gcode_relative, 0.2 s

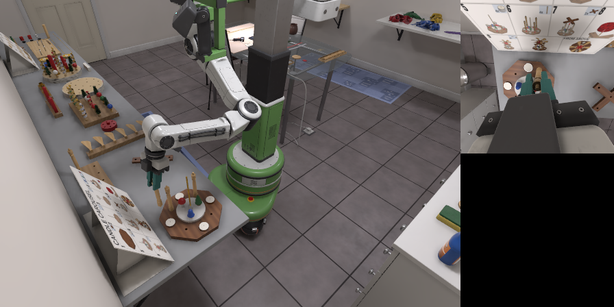R 736 283 981, 25 6 -97, 22 -97 0, 18. Base. Camera 952 977 1718, -48 -58 -66, -78 63 1

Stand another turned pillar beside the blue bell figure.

G91 G1 X-17.2 Y47.9 Z-16.0 A0.0 B0.0 C0.0 S0.0
